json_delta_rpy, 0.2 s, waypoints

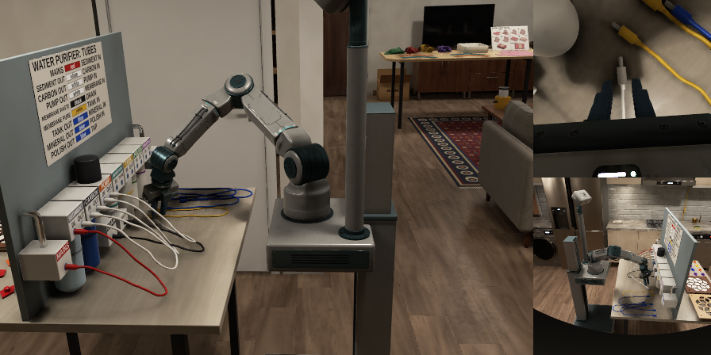R 573 -111 47, 25 -24 -94, -70 -72 0, 24. Base. Camera 22 1564 768, 10 -94 -33, -100 -9 -4

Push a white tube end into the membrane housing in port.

{"arm": {"position": {"x": 6.4, "y": -6.2, "z": -22.2}, "rotation": {"roll": -0.6, "pitch": -0.3, "yaw": 0.0}}}
